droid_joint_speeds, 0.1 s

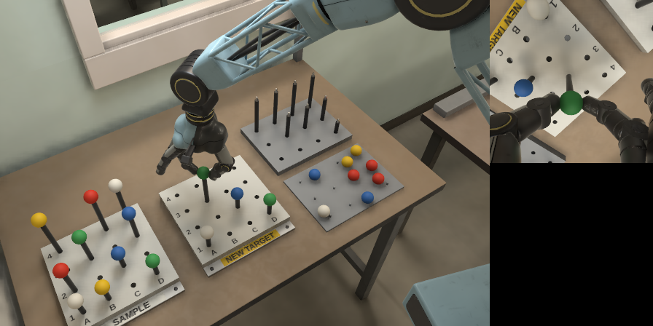R joints -33 43 15 91 -12 45 -5, 602 516 952, 2 5 -100, 54 84 5, 24, tips 0 -25 175, 30 97 176, 0 22 178, -30 95 176. Torso joints 530. Base. Camera -72 576 1762, 63 -15 -76, -25 -97 -2

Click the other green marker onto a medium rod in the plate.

[0.00, 0.04, -0.01, 0.00, -0.01, -0.04, 0.00, 0.94, 0.000, 0.000, 0.000, 0.000, 0.000, 0.000, 0.000, 0.000, 0.000, 0.000, 0.000, 0.000, 0.000, 0.000, 0.000, 0.00]
